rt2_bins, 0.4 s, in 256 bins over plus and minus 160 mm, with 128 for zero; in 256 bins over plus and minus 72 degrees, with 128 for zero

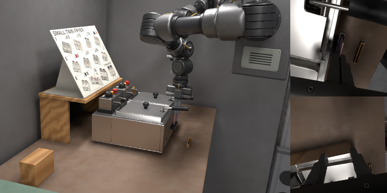R 467 -284 1047, 0 0 -100, -99 -14 0, 45. L 375 -41 920, 3 0 -100, -99 -15 -3, 1. Base. Camera 0 1235 1378, 37 -88 -29, -91 -40 6

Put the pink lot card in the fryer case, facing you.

0 128 128 128 128 128 128 152 127 128 117 128 127 127 255 128 128 128
